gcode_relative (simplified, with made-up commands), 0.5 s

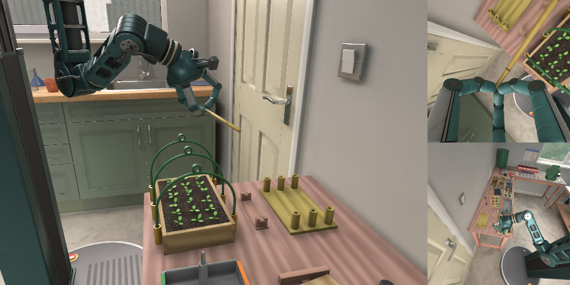R 376 -172 194, 41 3 -91, -91 -7 -41, 2, tips 0 -15 136, 6 4 136, -6 3 137. Camera 184 -836 374, 29 89 -35, 95 -31 0

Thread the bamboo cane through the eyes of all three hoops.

G91 G1 X-51.7 Y62.7 Z10.1 A2.2 B-19.0 C1.1 S0.0
